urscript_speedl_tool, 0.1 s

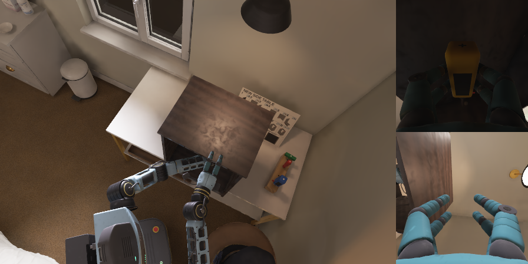R 146 975 312, 36 16 92, 6 -99 14, 42, tips 18 -29 131, 19 29 131, -19 29 131, -19 -29 131. L 172 1188 527, -7 -93 35, 42 29 86, 34, tips 19 25 130, 19 -25 130, -19 -24 130, -19 26 131. Base. Camera 2448, 7 91 40, 100 -8 0

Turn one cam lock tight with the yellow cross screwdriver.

speedl(in_tool([0.013, -0.048, 0.012, 0.00, 0.00, 0.00]), a=5) # right
rq_move(159) # right
set_thumb([0.000, 0.000, 0.000]) # right
set_index([0.000, 0.000, 0.000]) # right
set_middle([0.000, 0.000, 0.000]) # right
set_ring([0.000, 0.000, 0.000]) # right
speedl(in_tool([-0.009, 0.013, 0.014, 0.00, 0.00, 0.00]), a=5) # left
rq_move(210) # left
set_thumb([0.000, 0.000, 0.000]) # left
set_index([0.000, 0.000, 0.000]) # left
set_middle([0.000, 0.000, 0.000]) # left
set_ring([0.000, 0.000, 0.000]) # left
set_base([0.000, 0.000, 0.00])
